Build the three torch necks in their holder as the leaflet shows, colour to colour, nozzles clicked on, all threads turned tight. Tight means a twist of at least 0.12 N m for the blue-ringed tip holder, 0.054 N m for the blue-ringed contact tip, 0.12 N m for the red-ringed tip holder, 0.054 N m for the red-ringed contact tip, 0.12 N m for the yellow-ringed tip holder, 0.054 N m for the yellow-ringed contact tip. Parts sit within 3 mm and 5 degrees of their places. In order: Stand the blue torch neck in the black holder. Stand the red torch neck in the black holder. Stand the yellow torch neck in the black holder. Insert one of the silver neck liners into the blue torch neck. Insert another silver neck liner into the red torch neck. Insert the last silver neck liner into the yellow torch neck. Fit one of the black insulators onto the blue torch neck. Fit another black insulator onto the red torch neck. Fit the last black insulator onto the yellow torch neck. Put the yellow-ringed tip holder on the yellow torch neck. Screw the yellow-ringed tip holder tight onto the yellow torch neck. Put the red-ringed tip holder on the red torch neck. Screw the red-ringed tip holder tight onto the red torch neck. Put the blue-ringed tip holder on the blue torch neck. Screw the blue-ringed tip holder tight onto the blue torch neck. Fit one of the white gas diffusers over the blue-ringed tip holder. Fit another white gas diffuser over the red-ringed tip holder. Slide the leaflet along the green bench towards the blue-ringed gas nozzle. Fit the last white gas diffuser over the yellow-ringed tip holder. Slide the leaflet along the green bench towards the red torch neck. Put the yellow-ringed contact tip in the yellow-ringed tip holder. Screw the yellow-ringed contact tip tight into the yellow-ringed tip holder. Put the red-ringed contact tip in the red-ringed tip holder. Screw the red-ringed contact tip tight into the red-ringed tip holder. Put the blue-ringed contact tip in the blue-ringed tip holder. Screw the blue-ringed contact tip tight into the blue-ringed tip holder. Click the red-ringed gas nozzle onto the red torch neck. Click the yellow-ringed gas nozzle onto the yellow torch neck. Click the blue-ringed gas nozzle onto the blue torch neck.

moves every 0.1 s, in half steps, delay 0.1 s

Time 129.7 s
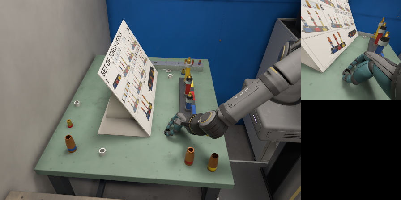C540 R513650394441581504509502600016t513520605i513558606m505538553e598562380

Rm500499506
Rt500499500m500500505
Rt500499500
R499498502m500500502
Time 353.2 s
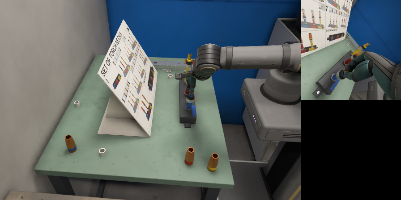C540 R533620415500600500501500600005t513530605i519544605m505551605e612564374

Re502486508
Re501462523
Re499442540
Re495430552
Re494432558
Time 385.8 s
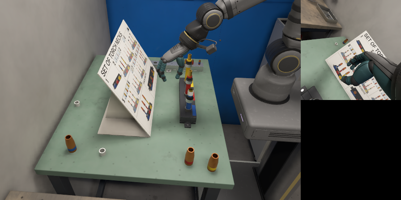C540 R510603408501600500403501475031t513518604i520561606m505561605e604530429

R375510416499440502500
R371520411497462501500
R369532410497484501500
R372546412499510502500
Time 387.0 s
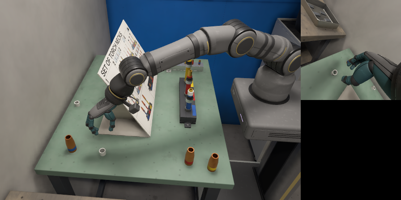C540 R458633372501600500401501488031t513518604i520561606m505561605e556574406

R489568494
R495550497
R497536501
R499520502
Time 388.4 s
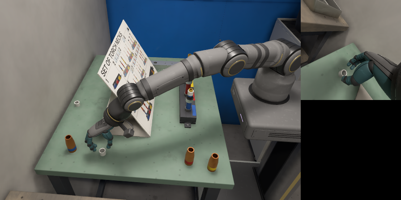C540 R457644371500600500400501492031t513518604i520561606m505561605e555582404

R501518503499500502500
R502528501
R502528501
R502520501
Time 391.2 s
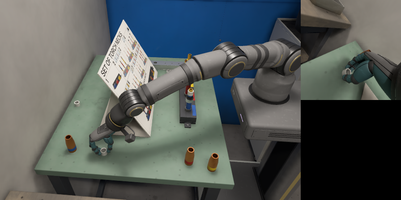C540 R457649371500600500400500492015t513523605i520550606m505551606e555583403

R501486503m500499499
R501462503t501507499
R499428502
R501394503
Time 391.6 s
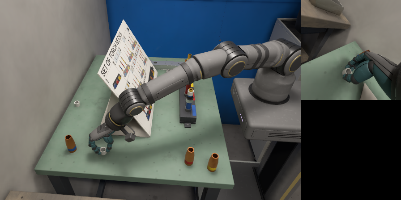C540 R457646371500600500400500492015t513524605i520550606m505552605e555581404

R504364505
R509344509m500497499
R523336521
R538338534498498499500t501508498i499495498
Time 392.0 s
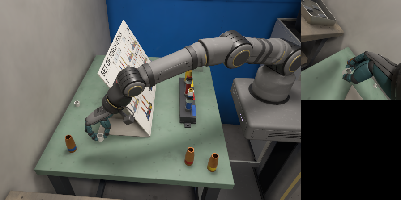C540 R458625372499600500400499492015t513524605i520550606m505552605e558571406

R562350554498496499500
R582368572501494498500
R601394587501494498500t501509498i499494499m500497499
R616422600501492498500
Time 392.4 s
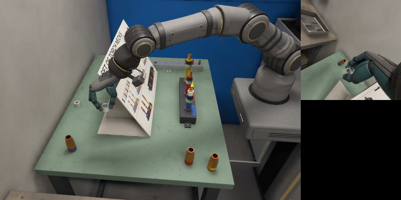C540 R468600380499600500401499489014t513524605i520550606m505552605e571549413

R625450609501492498500
R629472614501492498500
R631492615501492498500
R633506616501492498500
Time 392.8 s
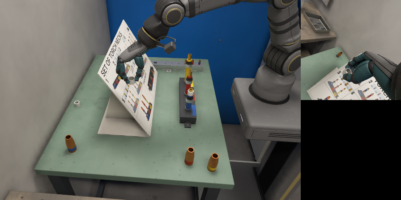C540 R491592400499600500401499484014t513524605i520550606m505552605e592534424

R631520615502490496500
R631530615502490496500
R625538609500492496500
R617542603499492497500
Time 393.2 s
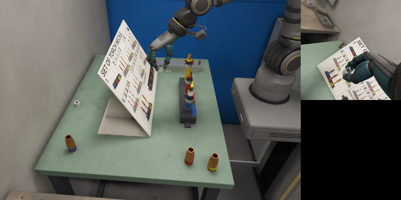C540 R512595418499600500402499479014t513524605i520550606m505552605e614530432

R603544590499494497500
R589544578501494498500
R576544566
R561540556501496498500
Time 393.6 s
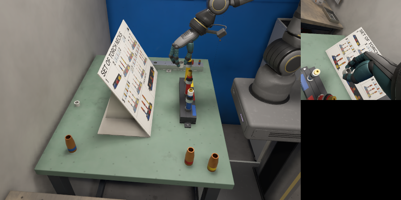C540 R529602432499600500403499476014t513524605i520550606m505552605e628532437

R544534540
R527530526
R513522514
hold
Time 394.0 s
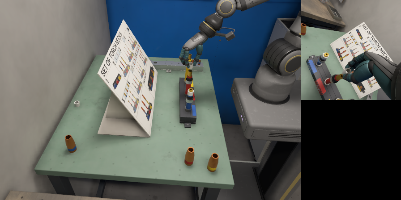C540 R535608437500600500403500475014t513524605i520550606m505552605e632533438

R500506504501500498500
hold
hold
hold
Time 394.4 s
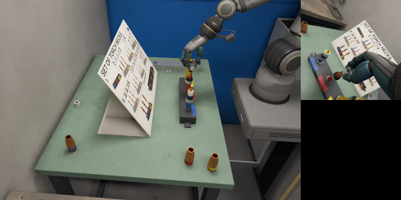C540 R535608438500600500403500475014t513524605i520550606m505552605e632533438

R498500499
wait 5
R497500501
R497502501
hold
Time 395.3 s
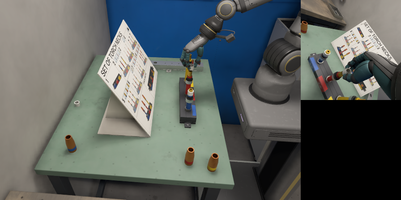C540 R535608437500600500403500475014t513524605i520550606m505552605e632533438

hold
hold
R492502498505500487500
R484504496509500471500
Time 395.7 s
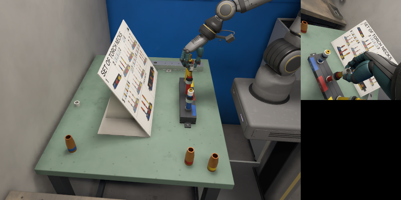C540 R535609437503600502403504475014t513524605i520550606m505552605e631533438

R476506494514500453500
R476508494516500445500
R482510495513500455500
R489508499508500473500
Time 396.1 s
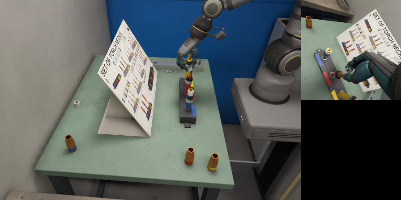C540 R532610436530595509408532476014t513524605i520550606m505552605e615530434

R497508501504500489500
hold
R502504501
R504502502
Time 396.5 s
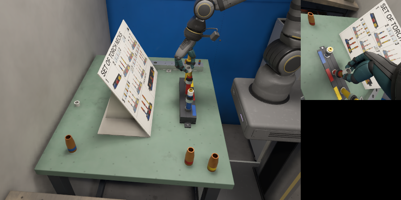C540 R532611436533594510409535476014t513524605i520550606m505552605e612530433

R505502503
R507500504
R509500505498500508500
R509500505494500519500
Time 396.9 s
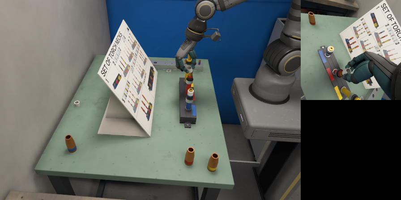C540 R533611437531595510409533476014t513524605i520550606m505552605e614530433

R511500506491500534500
R511500504489500542500
R513504505487500545500
R511506504488500543500
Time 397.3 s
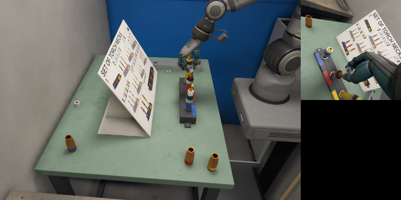C540 R535611437508600504404509475014t513524605i520550606m505552605e625531436

R507510504489500537500
R504514502493500530500
R500520500
R500524500
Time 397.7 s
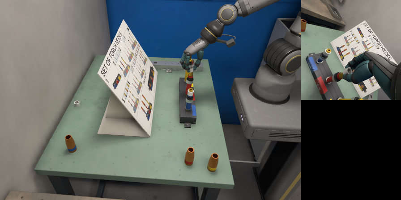C540 R535612437493600500403493475014t513524605i520550606m505552605e633534440

R497526501
R497526501
R496520500
R497508501t501508498i499495498m500495499
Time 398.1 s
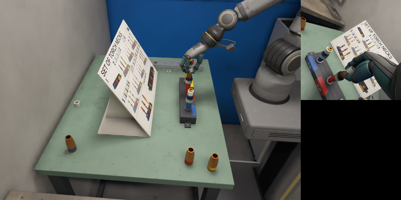C540 R535615437492600500404492475009t513528604i520547605m505551605e631533441

hold
hold
Rt500505499i500499500
Rt500505498i500499500m500495498
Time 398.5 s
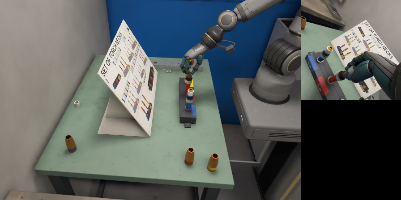C540 R535616437492600500404492475007t514529604i520545605m505550606e631533442

Rt500506498
R497502501t499506498
Rm499495498
Rt499505499
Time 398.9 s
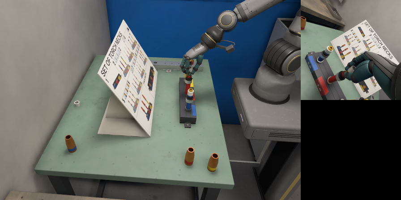C540 R534616437492600500404492475006t514529604i520545605m505550605e631533442

hold
Rt499506498
hold
hold
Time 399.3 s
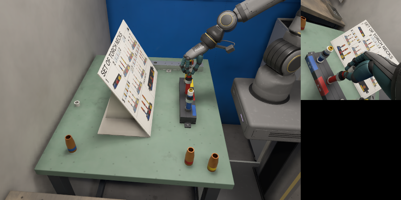C540 R534616437492600500404492475006t514529604i520545605m505550605e631533442

Rt499503499m500498499
Rt500500501i500501500m500499500
Rt500499500m500501500
Rt500498500i500502500m500502500
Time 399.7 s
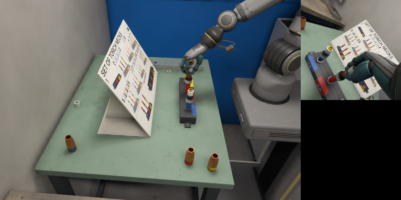C540 R534616437492600500404492475008t514527604i520546605m505551606e631533442

Rt500498500i500503500m500502500
Rt500497500i500503500m500503500
Rt500491500i500512500m500508499
Rt499490500i500513500m500508499
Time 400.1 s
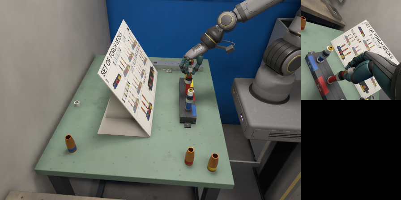C540 R534616437492600500404492475016t514524604i520550605m505555605e631533442

Rm500506500
Rt499497500
Rt499500500
Rt500501500
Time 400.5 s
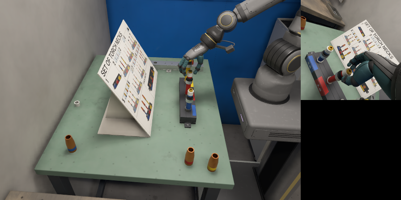C540 R534616437492600500404492475031t512517604i520561605m505561605e631533442

R499494502
R500482500
R500474500
R500472500
R499478502
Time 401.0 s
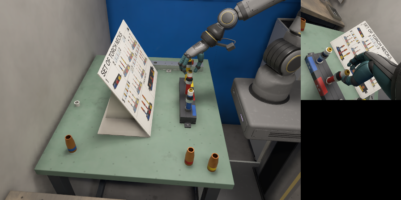C540 R535613437492600500404492475031t513517604i520561605m505561605e633534441

hold
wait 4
Rt500501500i500501500m500499499
Rt500505499i500499500m500497499
R499488502t500501500i500501500m501500500
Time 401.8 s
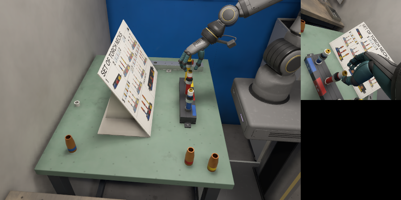C540 R535611437492600500404492475028t513520604i520561605m505559605e634534440

R499470502t500504500i500499500m500499500
R499450502t500506499i500497500m500497499
R500436500
R498440499t500498501i500501501m500501501
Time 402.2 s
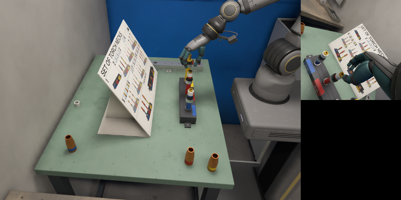C540 R535605437492600500404492475021t513524603i520558605m505557604e636535439

R498456499t500495501i500501500
R497478501i500501500
hold
hold
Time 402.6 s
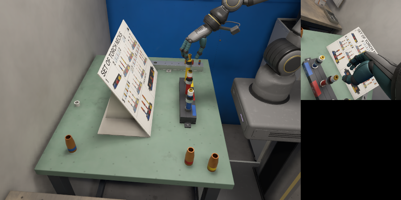C540 R535599437492600500404492475027t513520604i520559605m505559605e638535437

R499500502
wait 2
B504500500
B516500500
B531500500
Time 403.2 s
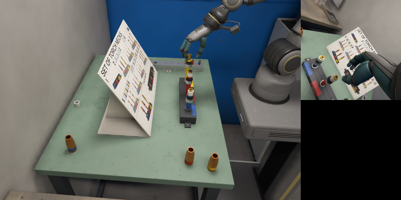C540 R533599437492600500404492475027t513519604i520559605m505559605e636535438

B538501500
B533501500
B518500500
hold
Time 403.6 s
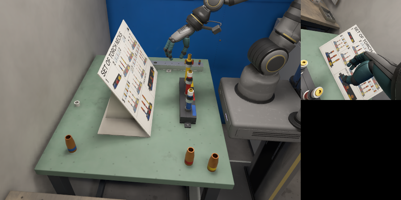C540 R519599438492600500404493475027t513519604i520559605m505559605e623535439

hold
hold
hold
hold
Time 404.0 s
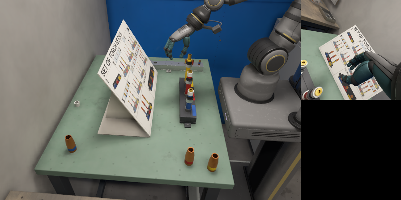C540 R520599438492600500404492475027t513519604i520559605m505559605e624535439

hold
R499476502
R499448502
R497406501
R496376503500504500500
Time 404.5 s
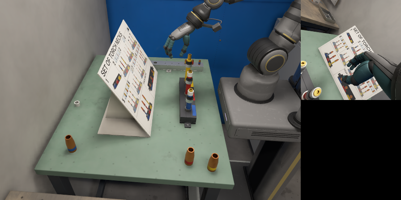C540 R520592439492600500404492475027t513519604i520559605m505559605e625536438

R492356514500518500500
R488350530500538500500
R485366549500564500500
R482390563500586500500
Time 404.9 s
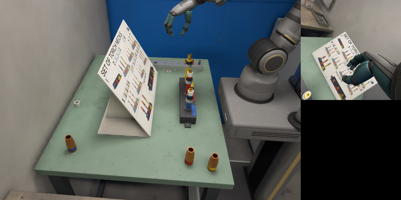C540 R519568442492600501401492492027t513519604i520559605m505559605e624535433

R478418579500598500500
R474438593500602500500
R468462617500592500500
R461484638500576500500
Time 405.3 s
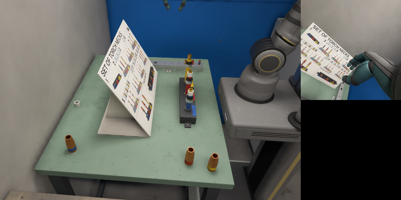C540 R516557454494600504408493540027t513519604i520559605m505559605e615532426

R452516651
R445544655499516502500
R440572643486484504500
R437592628470462509500
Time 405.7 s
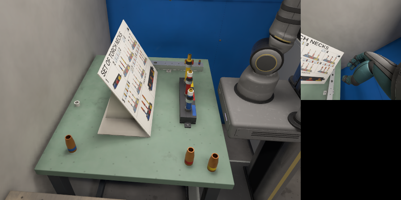C540 R507561481495600503420494560027t513519604i520559605m505559605e601530431

R436604609450450512500
R436608593433448514500
R434614576424450511500
R437624561420454509500
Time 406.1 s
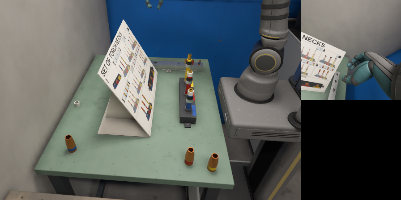C540 R498576494494596474408505539027t513519604i520559605m505559605e579535447

R442632548425462505500
R450636537434470500500
R461630522451480498500
R473620512467488498500
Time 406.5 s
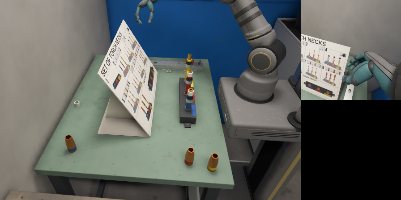C540 R489596501502577437402515515027t513519604i520559605m505559605e562556470

R483602507483494498500
R489584503
R493562501
R496542500
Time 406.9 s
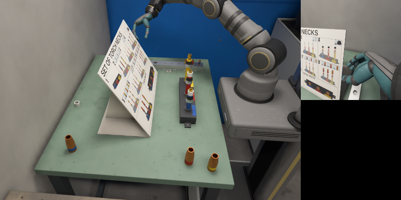C540 R486612502506570429402518509027t513519604i520559605m505559605e558567475

R498524499
hold
R500504500
hold
